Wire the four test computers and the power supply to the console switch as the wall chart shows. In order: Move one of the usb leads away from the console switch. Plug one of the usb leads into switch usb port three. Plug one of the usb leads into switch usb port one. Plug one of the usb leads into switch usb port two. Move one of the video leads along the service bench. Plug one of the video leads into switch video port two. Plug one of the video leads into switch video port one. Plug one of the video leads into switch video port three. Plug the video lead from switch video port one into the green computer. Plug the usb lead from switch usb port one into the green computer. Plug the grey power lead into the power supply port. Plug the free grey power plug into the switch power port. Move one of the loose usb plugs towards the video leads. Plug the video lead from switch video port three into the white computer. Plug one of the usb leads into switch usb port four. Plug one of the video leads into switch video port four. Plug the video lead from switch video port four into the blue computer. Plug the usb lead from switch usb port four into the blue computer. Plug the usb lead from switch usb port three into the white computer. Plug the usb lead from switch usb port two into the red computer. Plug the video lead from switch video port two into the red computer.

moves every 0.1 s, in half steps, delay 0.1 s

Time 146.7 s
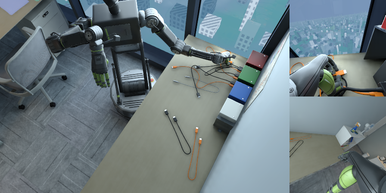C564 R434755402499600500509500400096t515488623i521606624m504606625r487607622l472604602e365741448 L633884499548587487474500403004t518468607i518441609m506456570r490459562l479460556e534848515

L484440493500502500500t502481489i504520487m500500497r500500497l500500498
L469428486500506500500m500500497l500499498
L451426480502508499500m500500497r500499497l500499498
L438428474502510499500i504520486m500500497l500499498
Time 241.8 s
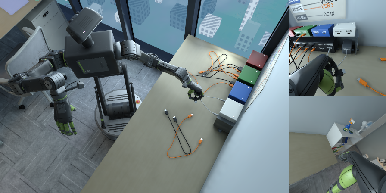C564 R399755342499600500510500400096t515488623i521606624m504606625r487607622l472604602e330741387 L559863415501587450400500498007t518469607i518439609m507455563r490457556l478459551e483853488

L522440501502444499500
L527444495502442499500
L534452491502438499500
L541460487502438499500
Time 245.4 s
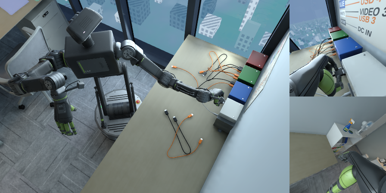C564 R399755342499600500510500400096t515488623i521606624m504606625r487607622l472604602e330741387 L595847401539589475448499414007t518469607i518439609m507455563r490457556l478459551e510834439

L503496498
hold
hold
L502496499500498500500t503477487i505522485
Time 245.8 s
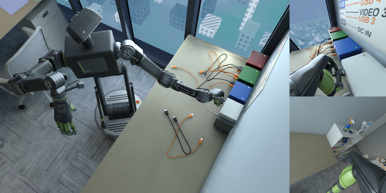C564 R399755342499600500510500400096t515488623i521606624m504606625r487607622l472604602e330741387 L596847401539589475448499414007t518469607i518439609m507455563r490457556l478459551e510834439

L503496498t503475485i505524483
L504496495502496499500t503475484
L506496494i506525482
L509496492500496500500
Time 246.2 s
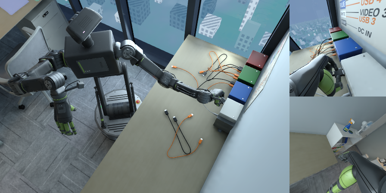C564 R399755342499600500510500400096t515488623i521606624m504606625r487607622l472604602e330741387 L596847401540589477451500413007t517469607i518439609m507455563r490457556l478459551e510833438

L510496489497494499500
L512496488
L515496489
L515496489500500500500t508477486i506526481
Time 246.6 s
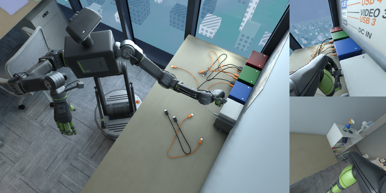C564 R398755342499600500510500400096t515488623i521606624m504606625r487607622l472604602e331741387 L598846400541589477453499411006t513468606i518438610m507455563r490457556l478459551e511831436

L511498491
hold
L512498493
hold
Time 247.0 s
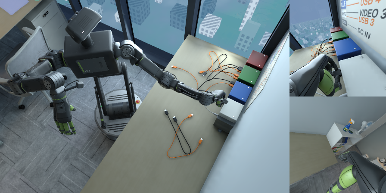C564 R398755342500600500510500400096t515488623i521606624m504606625r487607622l472604602e331741387 L598846399540589478454499411007t513468606i518438610m507455563r490457556l478459551e511829434

hold
L507498496t504487494i503515492
L503498498t501500500i500501500
L502498499t500502500i500498500
Lt500505500i500496500
Lt500510501i499490498m500501503r500501502l500501502
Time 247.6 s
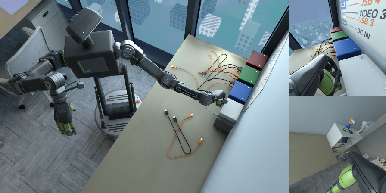C564 R399755341499600500510500400096t515488623i521606624m504606625r487607622l472604602e331741387 L598846399541589478454499411007t513468606i517437610m507455563r490457556l478459551e511830435

L495494503t502509501i499491497m500501506r500500504l500501504
L488484507t503503500i500496498r500501504l500501503
L481472511i500501499m500500506l501501505
L470458520m499500505r500503504l501501504
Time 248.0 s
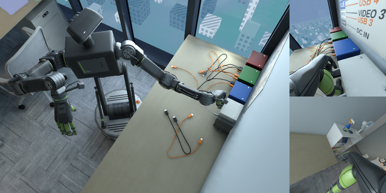C564 R399755341499600500510500400096t515488623i521606624m504606625r487607622l472604602e330741387 L598846399540589478453499412021t515478607i517428608m507456568r490458560l478460554e511830435

L457448530m499501505r500502504l501501504
L443452538502500499500r500501504e493524532
L436464540t501500500r500500502e482532525
L436476540r500500502l500500501e466538506
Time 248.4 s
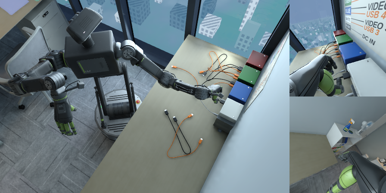C564 R399755342499600500510500400096t515488623i521606624m504606625r487607622l472604602e330741387 L590837405541588478453499412017t516476607i517430608m506457573r490460564l479461559e510834440

L441482537e457534490
L456490528e465524488
L473494518e479514492
L487496510e491506493
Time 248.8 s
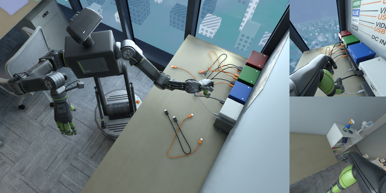C564 R399755342499600500510500400096t515488623i521606624m504606625r487607622l472604602e330740387 L578833412541588478453499412017t517476607i517430608m506457574r490460566l479461560e503841440

hold
hold
hold
hold
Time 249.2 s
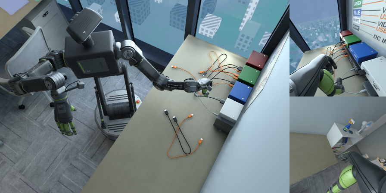C564 R399755342499600500510500400096t515488623i521606624m504606625r487607622l472604602e330741387 L576833414541589478453500411017t517476607i517430608m506457574r490460566l479461560e501842439

hold
B503497500
B512489500
B524479499
B534471498
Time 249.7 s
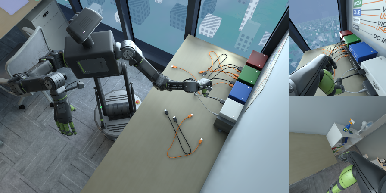C564 R398754341499600500510500401096t515488623i521606624m504606625r487607622l472604602e329741385 L576833412541589478454499411017t517476607i517430608m506457574r490460566l479461560e500842437

B538468498
B537469499
B528476499
B516487499
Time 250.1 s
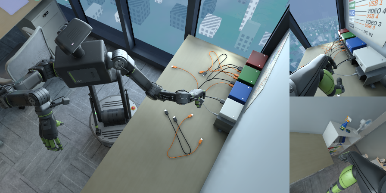C564 R383756321500600501509501400096t515488623i521606624m504606625r487607622l472604602e316741369 L562832393541589478453500412018t517476607i517430608m506457574r490460566l479461560e488842420

hold
hold
hold
hold
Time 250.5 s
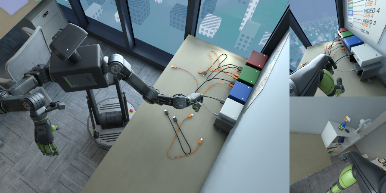C564 R382755320499600500509500400096t515488623i521606624m504606625r487607622l472604602e314740365 L560833390541589478453499412018t517476607i517430608m506457574r490460566l479461560e485842416

hold
hold
hold
hold
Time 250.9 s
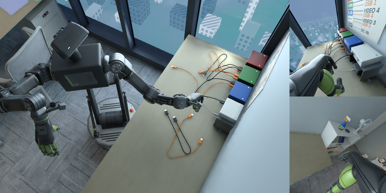C564 R382755318499600501509501400096t515488623i521606624m504606625r487607622l472604602e314741364 L560833389541589478453500412018t517476607i517430608m506457574r490460566l479461560e485842415

hold
hold
E509500
E533500
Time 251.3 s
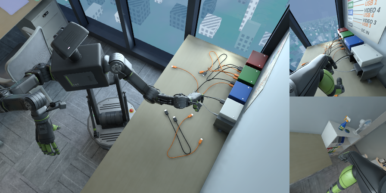C564 R383755319499600500509500400096t515488623i521606624m504606625r487607622l472604602e314741364 L561833390541589478453500412018t517476607i517430608m506457574r490460566l479461560e485842416

E564500
R496498502 E587500
E590500
E570500
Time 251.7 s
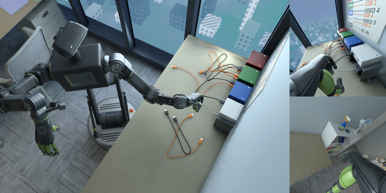C564 R382755318499600500509500400096t515488623i521606624m504606625r487607622l472604602e314741364 L560833389541589478453500412018t517476607i517430608m506457574r490460566l479461560e485842416

hold
hold
hold
hold
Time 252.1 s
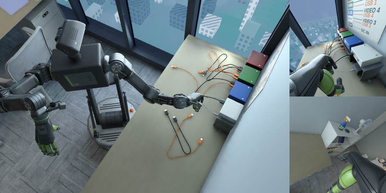C564 R382755319499600500509500400096t515488623i521606624m504606625r487607622l472604602e314741364 L560833390541589478453500412018t517476607i517430608m506457574r490460566l479461560e485842416

hold
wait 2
L490508503500492500500e485506485
L480520506500482498500e468512471
L469536511500468498500e448516458
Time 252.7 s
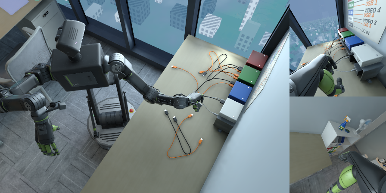C564 R382755319499600500509500400096t515488623i521606624m504606625r487607622l472604602e314741364 L560834390541589479455500411018t517476607i517430608m506457574r490460566l479461560e484842414

L461548513500456498500e437514447
L457560512502446496500e429506436
L459568509502442496500e430494429
L466568505502442496500e444478426
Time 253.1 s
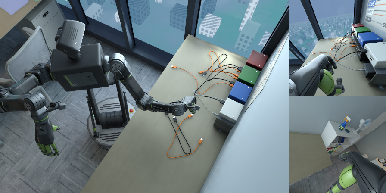C564 R382755319499600500509500400096t515488623i521606624m504606625r487607622l472604602e314741364 L553844392547588492484499401018t517476607i517430608m506457574r490460566l479461560e472845404

L476566498502444496500e471466438
L485560493502450498500e496460448
L493554493500456498500e510454453
L495552492500462498500e517454461
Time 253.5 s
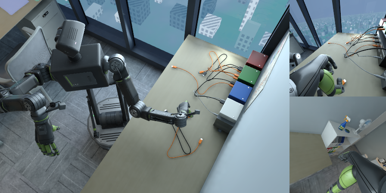C564 R382755319499600500509500400096t515488623i521606624m504606625r487607622l472604602e314741364 L548859393547587513525500403018t517476607i517430608m506457574r490460566l479461560e464839390

L495552492500466498500e526456472
L498556494500474498500e529470490
L498556498500482498500
L496544500498490500500
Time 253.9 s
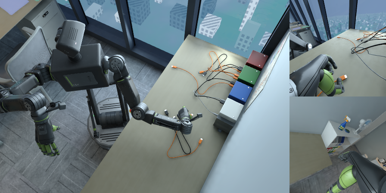C564 R382755319499600500509500400096t515488623i521606624m504606625r487607622l472604602e314741365 L548871391543587525549500413018t517476607i517430608m506457574r490460566l479461560e469831385

L496528502498496500500
L498514502
L498504502
hold
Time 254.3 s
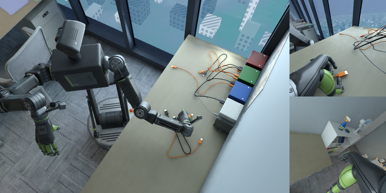C564 R382755319499600500509500400096t515488623i521606624m504606625r487607622l472604602e314741365 L548879391542587526553500415018t517476607i517430608m506457574r490460566l479461560e472831386

hold
hold
L505504508500498500500
L509512513500496500500
L507514513
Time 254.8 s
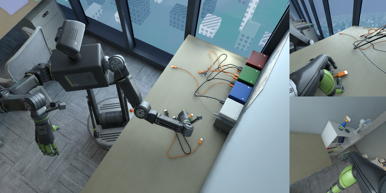C564 R382755319499600500509500400096t515488623i521606624m504606625r487607622l472604602e314741364 L548880391542587527553500415018t517476607i517430608m506457574r490460566l479461560e473831387

L501512508
L498512502
L498512500
L498510502
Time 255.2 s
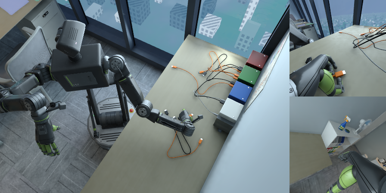C564 R382755319499600500509500400096t515488623i521606624m504606625r487607622l472604602e314741364 L550883393542587527554500416018t517476607i517430608m506457574r490460566l479461560e475831388

L498506502
L498502502
hold
Lt499500500
